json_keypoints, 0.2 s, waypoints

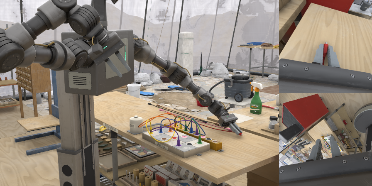R 358 -361 501, 37 47 -80, -70 -42 -57, 24. L 612 532 31, 74 -41 -54, -49 -87 0, 13. Base. Camera 882 -1325 659, -42 88 -21, 90 43 -2
{"right": {"points": [313.6, -417.4, 597.5, 373.7, -351.9, 513.9, 342.7, -370.5, 488.7]}, "left": {"points": [523.6, 580.7, 95.5, 604.2, 517.2, 31.1, 620.3, 546.1, 31.2]}, "base": [0.0, 0.0, 0.000]}

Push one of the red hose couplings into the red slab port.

{"right": {"points": [312.8, -417.4, 597.6, 373.0, -352.0, 514.1, 342.1, -370.6, 488.8]}, "left": {"points": [522.8, 580.9, 127.2, 606.5, 522.9, 63.0, 616.2, 540.4, 63.0]}}
